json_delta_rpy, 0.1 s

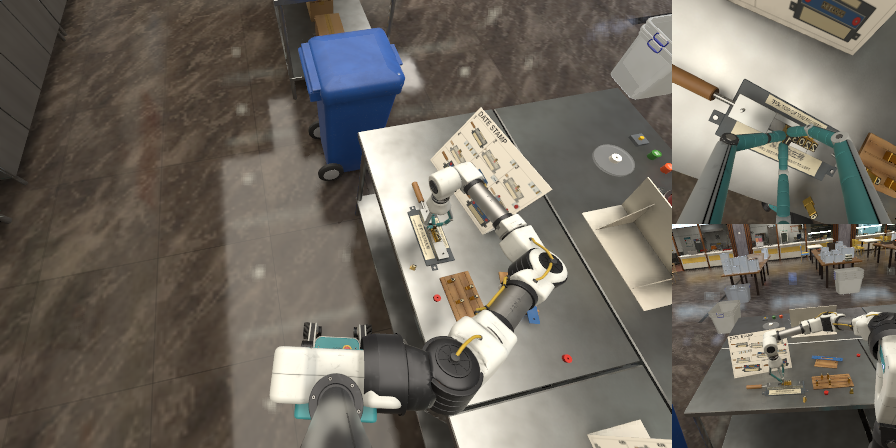R 554 -374 918, -4 -18 -98, -97 -23 8, 7, tips 0 -3 198, 11 5 199, -13 6 199. Base. Camera 38 -8 1996, 42 2 -91, 4 -100 -1

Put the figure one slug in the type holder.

{"arm": {"position": {"x": -0.2, "y": 0.0, "z": -0.5}, "rotation": {"roll": 1.5, "pitch": 0.6, "yaw": 0.0}, "grip": 0.00}}
